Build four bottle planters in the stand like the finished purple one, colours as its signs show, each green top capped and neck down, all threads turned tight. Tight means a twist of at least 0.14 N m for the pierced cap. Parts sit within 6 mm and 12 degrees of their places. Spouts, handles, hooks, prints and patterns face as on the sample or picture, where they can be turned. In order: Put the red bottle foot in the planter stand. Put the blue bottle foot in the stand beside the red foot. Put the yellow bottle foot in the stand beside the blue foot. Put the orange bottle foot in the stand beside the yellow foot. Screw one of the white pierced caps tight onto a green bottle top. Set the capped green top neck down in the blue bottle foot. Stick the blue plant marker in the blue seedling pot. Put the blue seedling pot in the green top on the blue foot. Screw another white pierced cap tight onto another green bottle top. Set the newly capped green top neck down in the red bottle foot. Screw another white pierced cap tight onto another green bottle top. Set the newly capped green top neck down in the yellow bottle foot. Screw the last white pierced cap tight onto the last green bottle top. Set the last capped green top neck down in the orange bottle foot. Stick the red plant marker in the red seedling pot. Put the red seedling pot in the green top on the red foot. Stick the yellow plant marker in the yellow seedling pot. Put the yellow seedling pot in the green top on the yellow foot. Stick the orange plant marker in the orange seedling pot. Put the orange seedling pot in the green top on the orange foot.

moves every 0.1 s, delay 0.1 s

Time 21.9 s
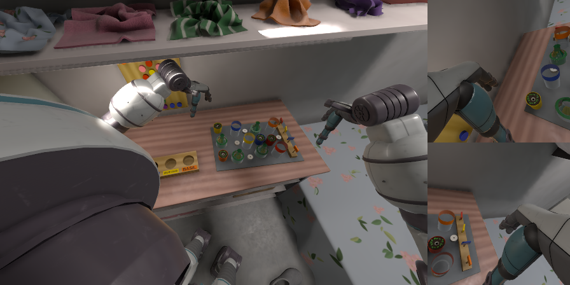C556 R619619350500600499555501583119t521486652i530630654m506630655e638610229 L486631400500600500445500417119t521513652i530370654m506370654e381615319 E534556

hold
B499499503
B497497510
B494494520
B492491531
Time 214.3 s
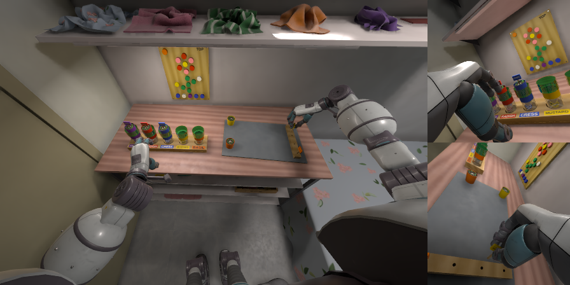C552 R624658410500600500409500541000t521548653i534568655m509569654e646600293 L433639344492583556537555425080t521492653i533393654m509392655e378633204 E492553

R435496521501509501500e483512513
R435496522501509502500
R436499521501509502500
R436497522501509501500
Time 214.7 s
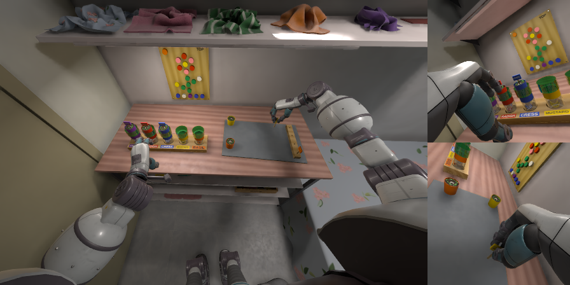C552 R598656418499600500415499552000t521548653i534568655m509569654e639604298 L433639344492583556537554425080t521492653i533393654m509392655e378633203 E492553

R436497521501509501500
R435498521502509501500
R435498521502509501500
R435498521501509501500
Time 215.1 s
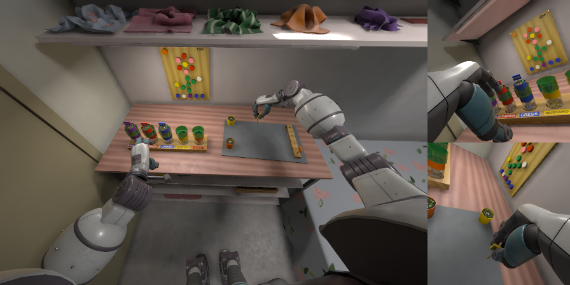C552 R572655427498600501422498563000t521548653i534568655m509569654e628610306 L433639344491583556537554425080t521492653i533393654m509392655e378633203 E492553

R437498521501509501500
R443498519501508501500
R451498516501507501500
R463499512501505500500
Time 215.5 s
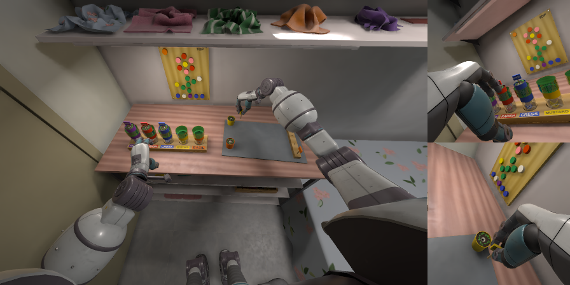C552 R546654435497600502430497572000t521548653i534568655m509569654e613614316 L433639344491583556537554425080t521492653i533393654m509392655e378633203 E492553

R474500508501504500500
R486500504
hold
hold
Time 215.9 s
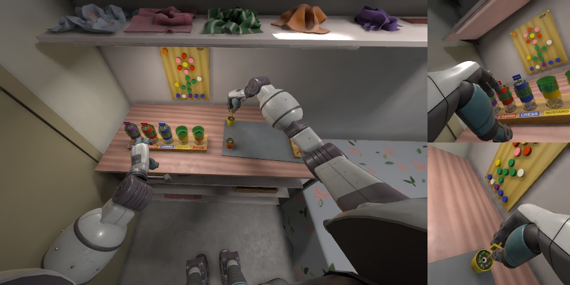C552 R534654439497600502435496576000t521548653i534568655m509569654e604615320 L433639344492583556537554425080t521492653i533393654m509392655e378633203 E492553

hold
hold
hold
R500506500
R500512500
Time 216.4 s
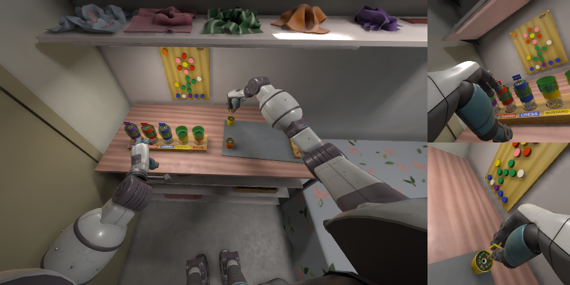C552 R534654439497600503435496576000t521548653i534568655m509569654e604615320 L433639344492583556537554425080t521492653i533393654m509392655e378633203 E492553

R500518499
R501520500
R501521500
R500519500
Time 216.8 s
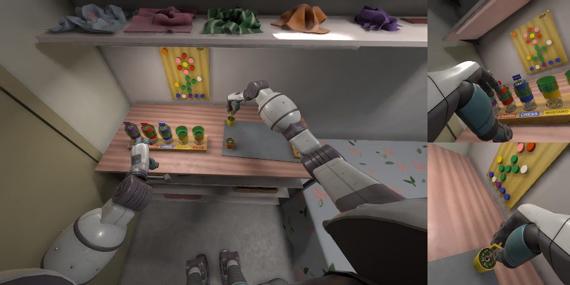C552 R534660439497600503435496576000t521548653i534568655m509569654e603617319 L433639344492583556537554425080t521492653i533393654m509392655e378633203 E492553

R500516499
R500513500
hold
hold
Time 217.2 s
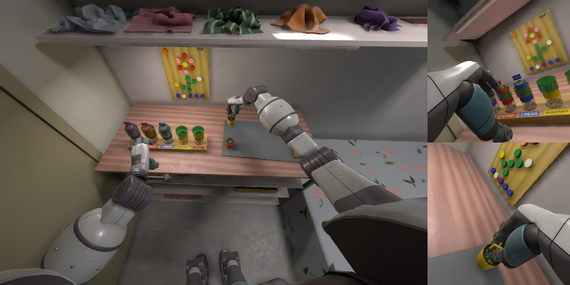C552 R534666439497600503435496576000t521548653i534568655m509569654e602618318 L433639344492583556537554425080t521492653i533393654m509392655e378633203 E492553

hold
R500501500t503516495i498491497m499492497
R500500500t501506498i499497499m500497499
R500499500t500499500i500501500m500501500
R500498500
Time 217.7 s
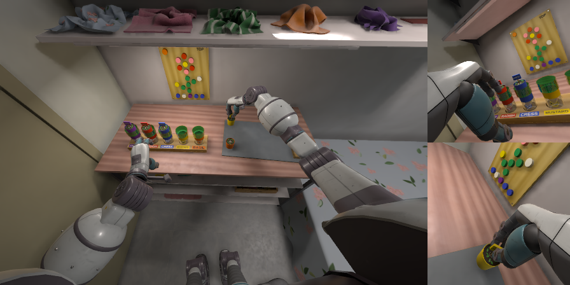C552 R534666439497600503435496576002t521547653i534569655m510569654e602618318 L433639344492583556537554425080t521492653i533393654m509392655e378633203 E492553

R500495500i500501500
R499492500t500500499i500501500m500501500
R499488500t500498500i500503500m500503500
R500487500499499499500t500493500i500508500m500507500
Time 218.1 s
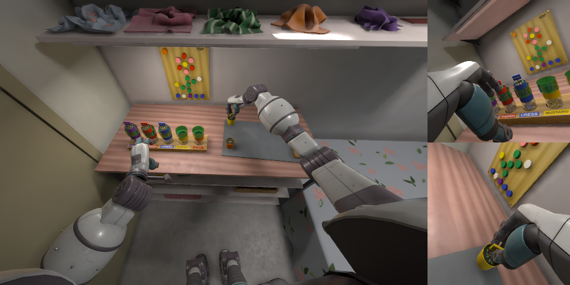C552 R534664439497600503435496576005t521546653i534571655m510571655e603618318 L433639344492583556537555425080t521492653i533393654m509392655e378633203 E492553

R500487501499493499500t500489500i500510500m500510500
R500490501499486499500t500488500i500511500m500511500
R500496500500482499500t500488500i499510500m500511500
R500500500500481499500t500489500i499510500m500511500
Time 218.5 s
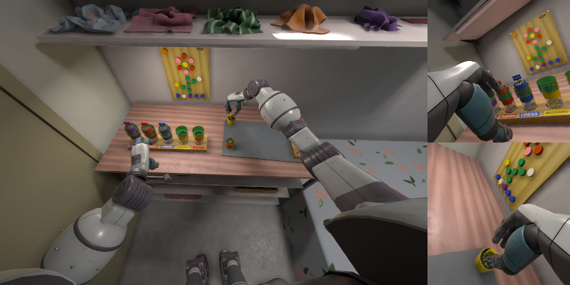C552 R534659439498600502426497567027t521534653i534582655m510582654e603615321 L433639344492583556537555425080t521492653i533393654m509392655e378633203 E492553

R500502500499481499500t500489500i500511500m500511500
R500502500499482499500t500489500i500511500m499511500
R499503501499482499500t500490500i500510500m499509500
R500505500499482499500
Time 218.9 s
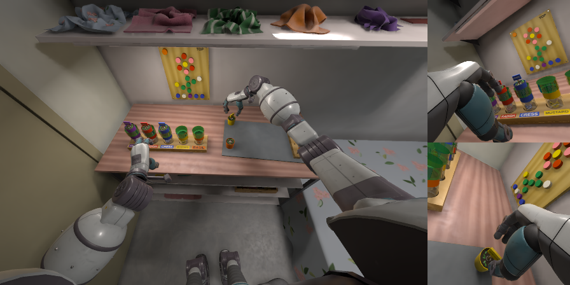C552 R534660439499600501411498545054t521521653i534595655m509596654e600611325 L433639344492583556537555425080t521492653i533393654m509392655e378633203 E492553

R500504501499482499500m500502500
R500505500499482499500
R499506500499482499500
R500506500499483499500
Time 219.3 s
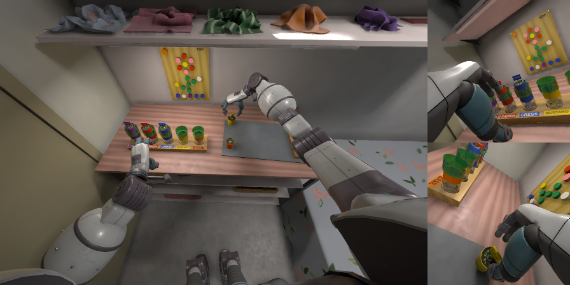C552 R534662439499600500402499520063t521517653i533599655m509600655e594607331 L433639344492583556537555425080t521492653i533393654m509392655e378633203 E492553

R500504500499489500500
hold
hold
hold
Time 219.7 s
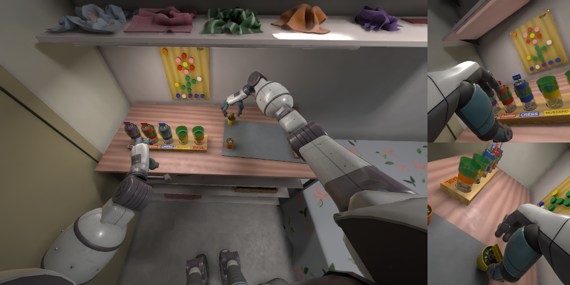C552 R534663439499600499400499507063t521517653i533600655m509600655e589603335 L433639344492583556537554425080t521492653i533393654m509392655e378633203 E492553

R501506501500500499500
R502514502
R501519502
R501520501
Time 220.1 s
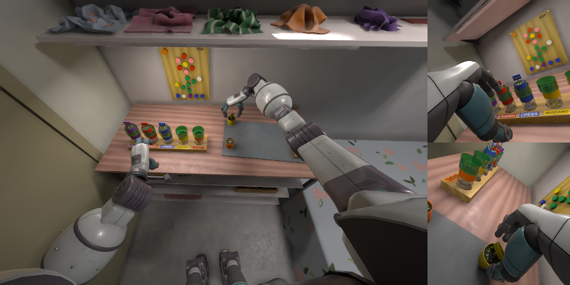C552 R535667439500600499400500507063t521517653i533600655m509600655e588603336 L433639344492583556537554425080t521492653i533393654m509392655e378633203 E492553

R501516501
R501512500
R500505500
hold
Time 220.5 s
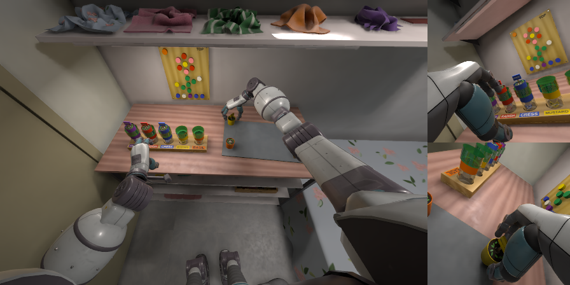C552 R535672439500600499400500507063t521517653i533600655m509600655e586604336 L433639344492583556537555425080t521492653i533393654m509392655e378633203 E492553

hold
hold
R500501500t500503500i500498500m500498500
Rt500506500i500495500m500495500
hold
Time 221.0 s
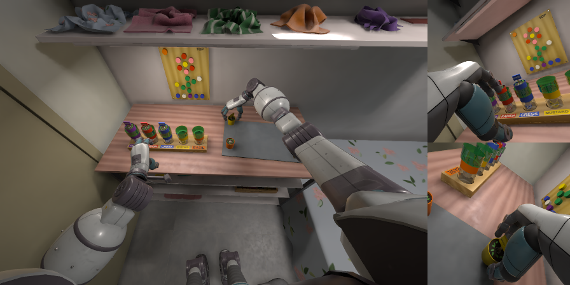C552 R535673439500600499400500507061t521518653i533599655m509599655e585605336 L433639344492583556537554425080t521492653i533393654m509392655e378633203 E492553

Rt500505500i500495500m500495500
Rt500504500i500494500m500495500
Ri500494500m500495500
Rt500503500i500494500m500495500
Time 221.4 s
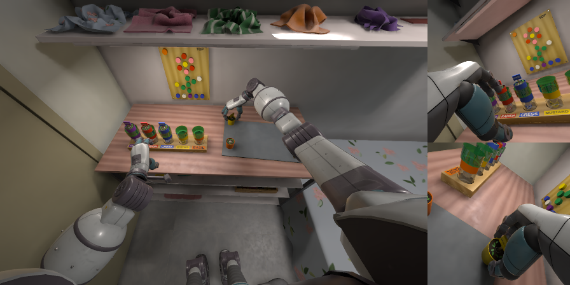C552 R535673439500600499400500507049t521523653i533592655m509592655e585605336 L433639344492583556537554425080t521492653i533393654m509392655e378633203 E492553

Rt500501500i500499500m500499500
Rt501505499i500499499m500499499
Rt501509499i500497499m500498499
R499499500t501510499m500497499
R496493500500501500500i499495499m500495499
R492487499500503500500t500509499i499494499
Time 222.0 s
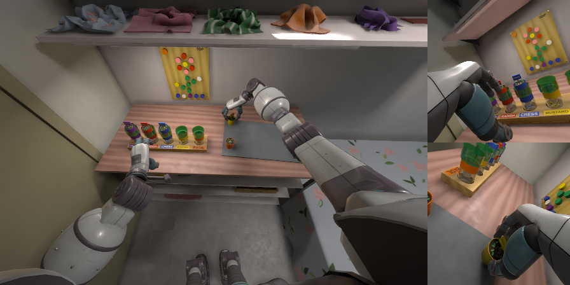C552 R535673439500600499400500507046t521525653i534591655m509591654e585605336 L433639344492583556537554425080t521492653i533393654m509392655e378633203 E492553

R481482498500506500500e506501497
R469480497500509500500m500495499e503503497
R455475497500512500500e498506497
R446473496500515500500e494508497
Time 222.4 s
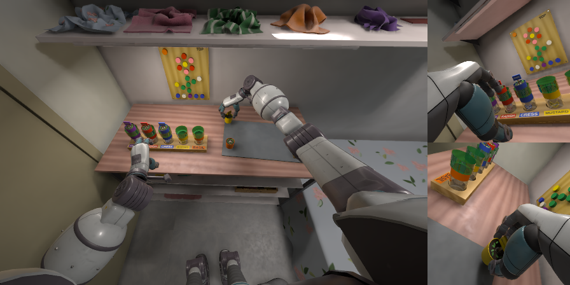C552 R527666439500600499401501515046t521524653i534590654m509591654e587605335 L433639345492583556537555425080t521492653i533393654m509392655e378633204 E492553

R441471494500516501500
R441470492500516501500
R444472484500516501500
R447474475501515500500
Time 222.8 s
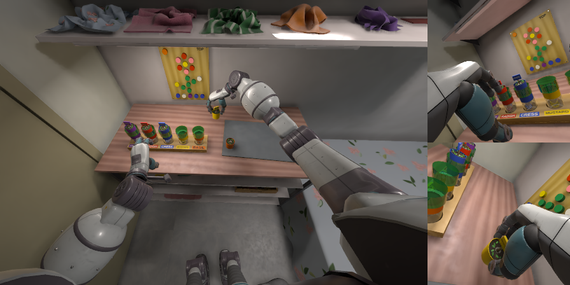C552 R505655437500600499407501536046t521524653i534590654m509591654e583608334 L433639344492583556537555425080t521492653i533393654m509392655e378633203 E492553

R452476464501514500500
R455478458500512501500
R458480455500512501500
R457480455500512500500
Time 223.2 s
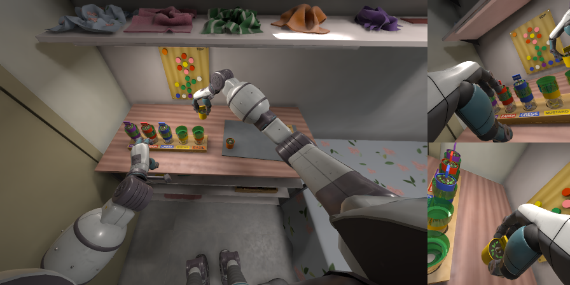C552 R484645423501600499416501554046t521524653i534590654m509591654e581613331 L433639344492583556537554425080t521492653i533393654m509392655e378633203 E492553

R457480454499511500500
R458480455499511500500
R462484459499510500500
R468489465500509500500
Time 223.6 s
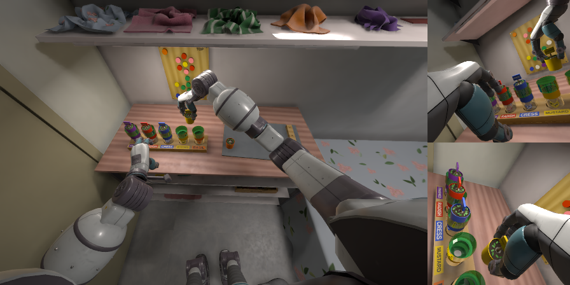C552 R467636405500600499426501567046t521524653i534590654m509591654e575618328 L433639344492583556537555425080t521492653i533393654m509392655e378633203 E492553

R478499477500506500500
R487509486500503500500
R496510495
R499504499
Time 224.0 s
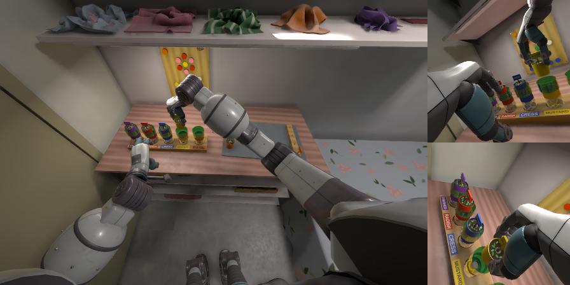C552 R457635394500600499433501574046t521524653i534590654m509591654e568622326 L433639344492583556537554425080t521492653i533393654m509392655e378633204 E492553

hold
hold
R500506500498500499500t501508499i500496500m500496499
R500511500t501506499i500497500m500497499
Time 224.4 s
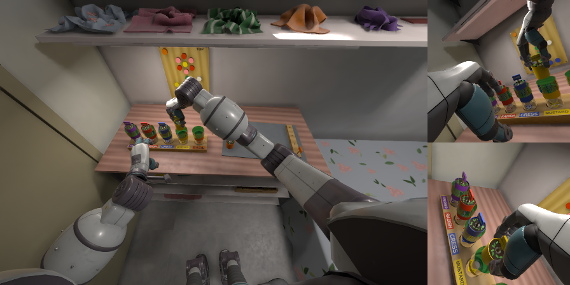C552 R457636394500600499433501574046t521524653i534590654m509591654e568623325 L433639344492583556537554425080t521492653i533393654m509392655e378633203 E492553

R500517501498500499500t501505500
R500520500t501504500i499498500m500498500
R500520500t500503500
R500518499t500503499m500499500
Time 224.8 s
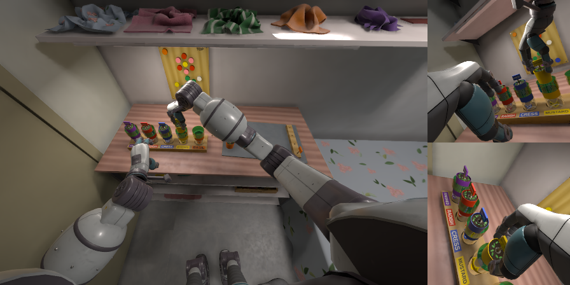C552 R457642394502600497433504574046t522524654i534590655m509591654e568624324 L433639344492583556537554425080t521492653i533393654m509392655e378633203 E492553

R500513500
R500509500t500502499
R500505500
Ri500499500
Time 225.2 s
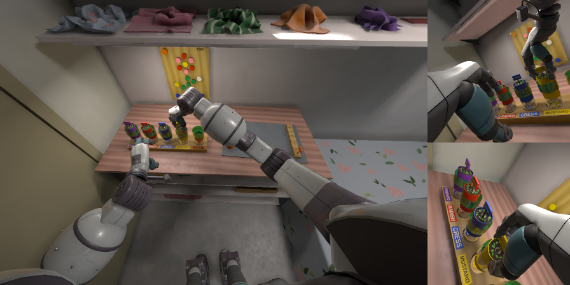C552 R457648394502600497433504574047t522523653i533590655m509591655e568626322 L433639344492583556537554425080t521492653i533393654m509392655e378633203 E492553

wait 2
R500501500t500502500
R500500500t500501500
Rt500499500i500501500m500501500
R500499500
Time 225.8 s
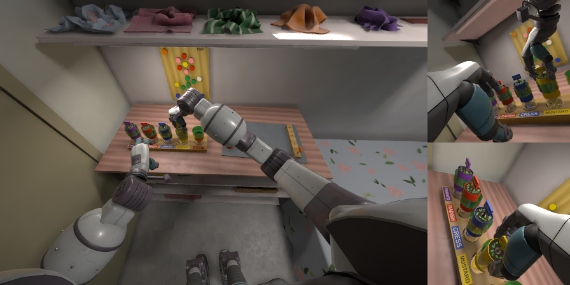C552 R457649394501600497433503574048t521522653i533590655m509591654e568626322 L433639344492583556537554425080t521492653i533393654m509392655e378633203 E492553

Rt500499500i500502500m500502500
R500497500t500499500
R500492500t500497500i500503500m500503500
R500485501t500493500i500508500m500507500e500492507
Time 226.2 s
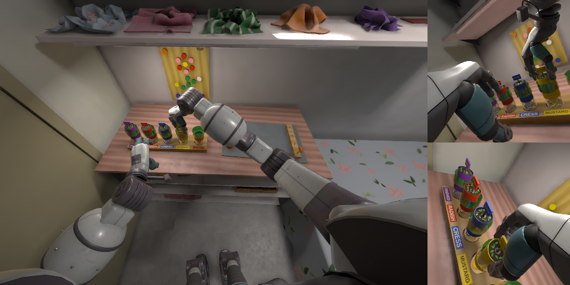C552 R457648394502600497433503574051t521521653i533592655m509592654e568626322 L433639344492583556537554425080t521492653i533393654m509392655e378633203 E492553

R499473501t500494500i500508499m500507500
R501460501t500497500
R508449500500499500500
R519446499500497500500
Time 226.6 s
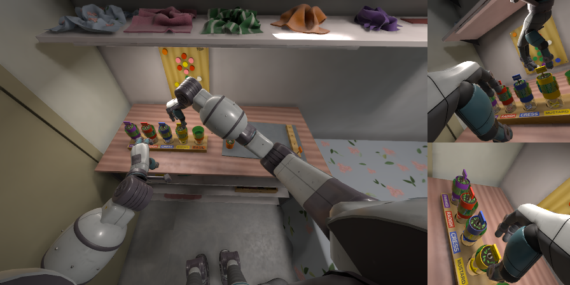C552 R457635394501600497433503574064t521515653i534600654m509600654e567622326 L433639344492583556537554425080t521492653i533393654m509392655e378633203 E492553

R539465496500495500500
R558491493499492500500
R569509492499491500500i500499500
R571512492499491500500
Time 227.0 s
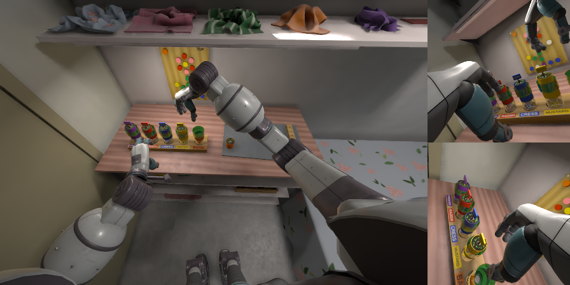C552 R474624392502600497426503568064t521516653i534600654m509600654e579618327 L433639344492583556537554425080t521492653i533393654m509392655e378633203 E492553

R569515491499491500500
R568516491499491500500
R568516491499491500500
R569515491499491500500
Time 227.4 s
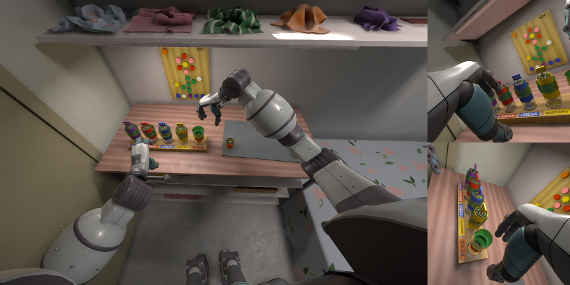C552 R502629389501600498418502558064t521516653i534600654m509600654e604618317 L433639344492583556537554425080t521492653i533393654m509392655e378633203 E492553

R570516491500491500500
R570516491500491500500
R569516491499491500500
R568515491499491500500
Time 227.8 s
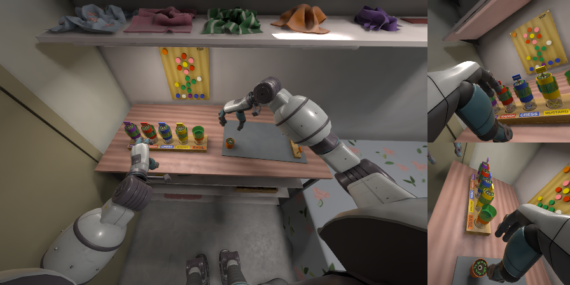C552 R530635385501600499412502547064t521516653i534600654m509600654e627614302 L433639344492583556537554425080t521492653i533393654m509392655e378633203 E492553

R567515491499491500500
R568515492499492500500
R568514492499492500500
R568514491500491500500
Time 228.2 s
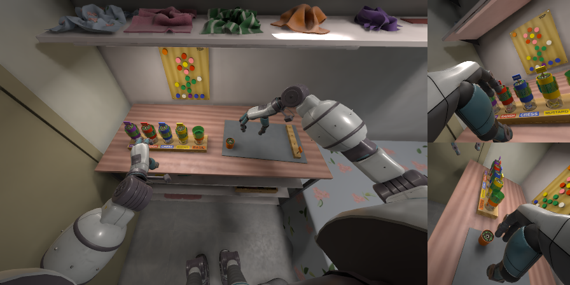C552 R558641381500600498406501535064t521516653i534600654m509600654e645605288 L433639344492583556537554425080t521492653i533393654m509392655e378633203 E492553

R567515491500491500500
R567515491500491499500
R567515491499491499500
R567514491499491499500
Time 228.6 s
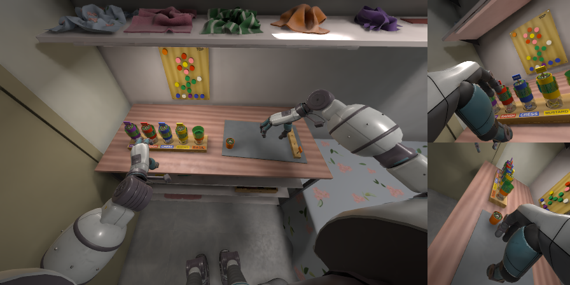C552 R585647378500600499403500523064t521516653i534600654m509600654e657596276 L433639344492583556537554425080t521492653i533393654m509392655e378633203 E492553

R567515491500491500500
R566514491500491500500
R560513492499492499500
R552511494499494499500
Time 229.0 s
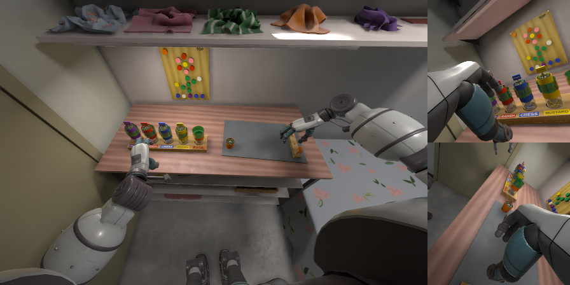C552 R612652374499600500401499510064t521516653i534600654m509600654e663588269 L433639344492583556537554425080t521492653i533393654m509392655e378633203 E492553

R539509495500495499500
R528507496500496499500
R515504498
hold
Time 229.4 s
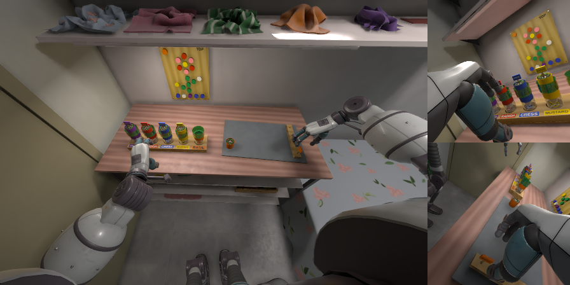C552 R627655372499600500400499504064t521516653i534600654m509600654e664586267 L433639344492583556537554425080t521492653i533393654m509392655e378633203 E492553

hold
hold
R499506500t500502500i500498500m500498500
R499513500t500506500i500495500m500495500
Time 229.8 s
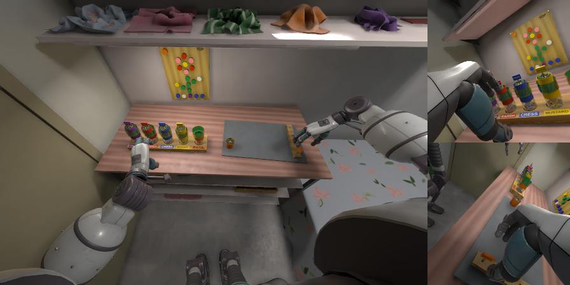C552 R628656372500600500400500503064t521516653i534599654m509600654e664586267 L433639344492583556537554425080t521492653i533393654m509392655e378633203 E492553

R499519500499499500500t500509500i500492500m500492500
R500520500t500511500i500490500m500490500
R499521500t500511500i500489500m500489500
R499521499t500510500i500489500m500488500
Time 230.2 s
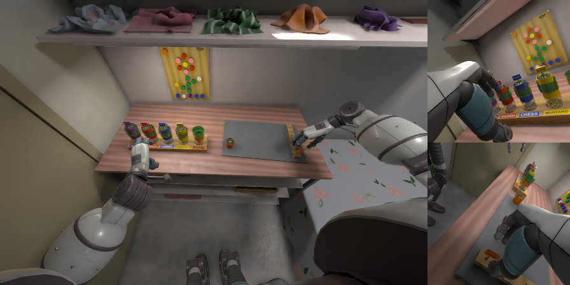C552 R628663372500600499400500503045t521525653i534590654m509590654e662590268 L433639344492583556537554425080t521492653i533393654m509392655e378633203 E492553

R500515500t500509500i500490500m500490500
R500511500t500508500i500496500m500495500
R500506500t500503500i500496500m500497500
Rt500503500
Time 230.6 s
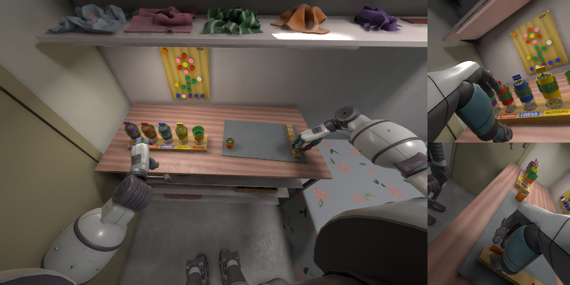C552 R627669372500600499400500503024t521536653i534580654m509580655e660594269 L433639345492583556537555425080t521492653i533393654m509392655e378633204 E492553

Rt500499500i500499500m500498500
Rt500501500i500499500m500499500
Rt500502500i500499500m500498500
Rt500505500i500496500m500495500
Rt500505500i500496500m500495500
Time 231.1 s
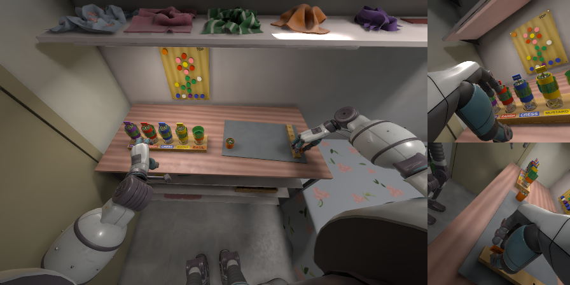C552 R628669372500600499400500503020t522537653i534578654m509577655e660594269 L433639344492583556537554425080t521492653i533393654m509392655e378633203 E492553

Rt500505500i500495500m500495500
Rt500505500i500495500m500495500
Rt500505500i500495500m500495500
Rt500505500i500495500m500495500
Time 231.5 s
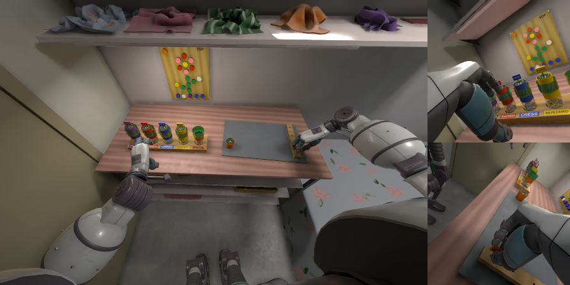C552 R628669372500600499400500503007t522544653i534572655m509571655e660594269 L433639344492583556537554425080t521492653i533393654m509392655e378633203 E492553

Rt500505500i500495500m500495500
Rt500504499i500498499m500498499
Rt501512496i499495498m499495497
Rt502520492i498492496m499492495
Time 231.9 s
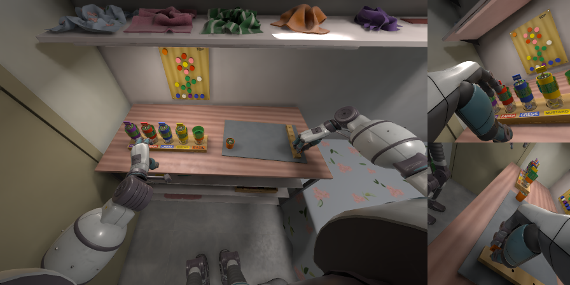C552 R628669372500600499400500503003t522545654i534569655m509568655e660594269 L433639345492583556537554425080t521492653i533393654m509392655e378633204 E492553

Rt502522491i498490496m499490494
R500499500t502522492i498489496m499489495
R500492500
R499484500
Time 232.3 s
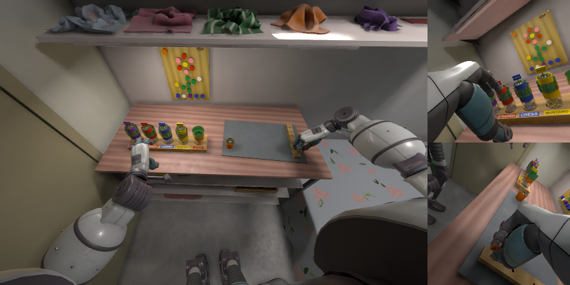C552 R627669372500600499400500503000t522547653i534568654m509568654e660594269 L433639344492583556537554425080t521492653i533393654m509392655e378633203 E492553

R493474502501501500500
R482470503501503500500
R463475506500506500500
R446485509500509501500e497504505
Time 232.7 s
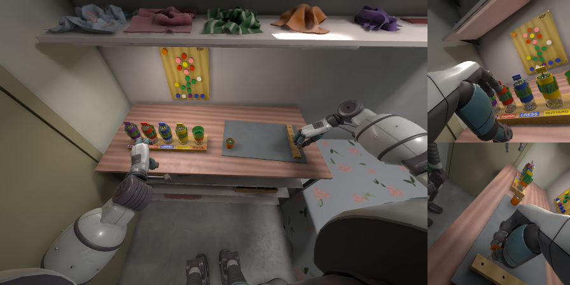C552 R623659373501600500400501505000t522547653i534568654m509568655e662590268 L433639345492583556537555425080t521492653i533393654m509392655e378633204 E492553

R436494511500511502500
R435496512501511502500
R434497512501511502500
R434497511501511501500
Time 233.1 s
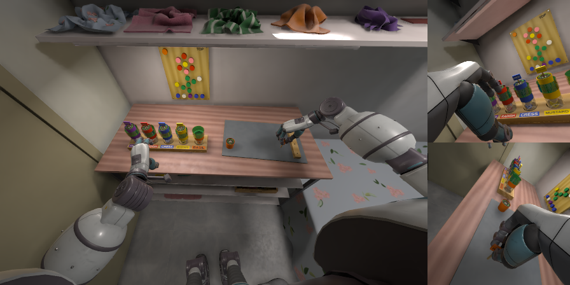C552 R597656377499600499402499520000t522547653i534568654m509568655e660594271 L433639344491583556537555425080t521492653i533393654m509392655e378633203 E492553

R434497511501511501500
R434497512501511502500
R434498512501511502500
R434498512501510502500
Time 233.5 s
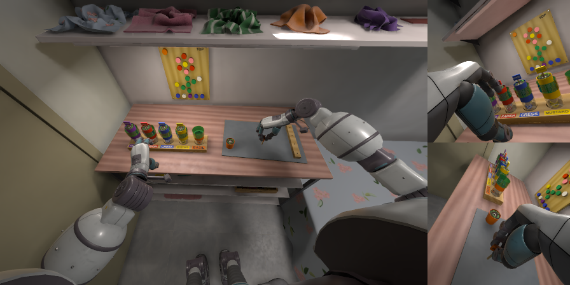C552 R570655382498600500406498535000t522547653i534568654m509568655e652603277 L433639344491583556537555425080t521492653i533393654m509392655e378633203 E492553

R434498512502510502500
R435498511502511501500
R441498510501510501500
R449497509501508501500
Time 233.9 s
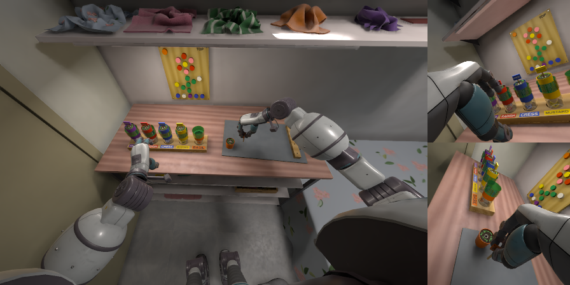C552 R544654386497600501413497549000t522547653i534568654m509568655e639614286 L433639344491583556537555425080t521492653i533393654m509392655e378633203 E492553

R461498507501506501500
R472500504501505501500
R485500502
hold
